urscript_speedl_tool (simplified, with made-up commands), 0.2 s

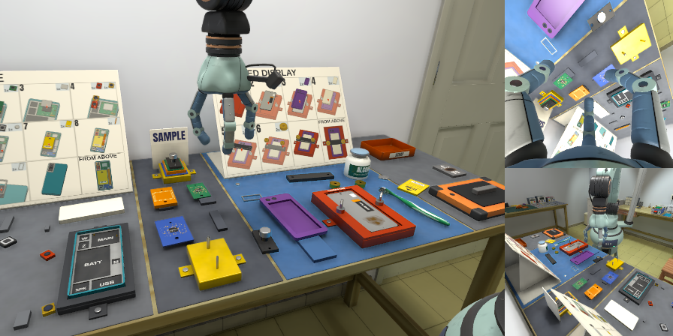R -44 206 588, 1 100 0, -72 1 -69, 74, tips 0 -64 147, 31 18 147, -31 18 147. Camera 393, 2 41 91, 100 -4 0

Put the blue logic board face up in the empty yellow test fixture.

speedl(in_tool([-0.059, 0.164, 0.175, 0.00, -0.02, 0.60]), a=5)
rq_move(122)
set_thumb([0.000, 0.000, 0.000])
set_index([0.000, 0.000, 0.000])
set_middle([0.000, 0.000, 0.000])
